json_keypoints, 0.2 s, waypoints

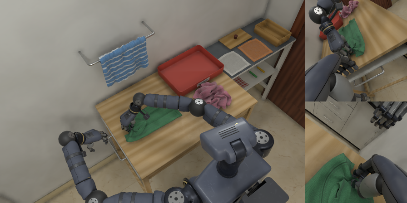R 600 171 838, 0 -4 -100, 3 100 -4, 0, tips 16 45 121, 21 58 126, 3 55 125, -13 51 122, -27 52 109. L 557 373 923, 0 0 -100, -9 100 0, 59, tips 15 -10 124, 21 -84 125, 4 -84 125, -13 -85 122, -28 -87 110. Base. Camera -125 369 2099, 52 -26 -81, -55 -83 -8
{"right": {"points": [599.9, 175.3, 958.3, 599.2, 160.9, 838.7, 599.9, 180.9, 838.0], "thumb": [16.2, 44.8, 121.5], "index": [20.9, 58.4, 126.5], "middle": [2.7, 55.4, 124.9], "ring": [-12.8, 50.6, 122.2], "little": [-27.4, 52.1, 109.4]}, "left": {"points": [557.6, 373.5, 1043.2, 553.8, 412.6, 923.1, 560.7, 333.5, 923.4], "thumb": [14.7, -9.9, 124.1], "index": [21.5, -84.3, 125.1], "middle": [3.6, -84.2, 125.3], "ring": [-12.7, -84.7, 121.9], "little": [-28.0, -87.1, 109.5]}, "base": [0.0, 0.0, 0.000]}

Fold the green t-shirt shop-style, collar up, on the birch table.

{"right": {"points": [599.7, 173.2, 965.5, 599.6, 160.3, 845.8, 600.3, 180.3, 845.3], "thumb": [21.3, 78.8, 100.5], "index": [19.1, 30.4, 113.4], "middle": [4.4, 43.7, 119.0], "ring": [-12.7, 50.1, 122.0], "little": [-27.2, 51.3, 109.4]}, "left": {"points": [557.9, 373.4, 1043.1, 554.1, 412.6, 923.0, 561.0, 333.2, 923.3], "thumb": [14.7, -9.7, 124.1], "index": [21.4, -84.5, 125.1], "middle": [3.6, -84.4, 125.3], "ring": [-12.7, -84.9, 121.9], "little": [-27.9, -87.1, 109.5]}, "base": [0.2, 0.0, 0.000]}
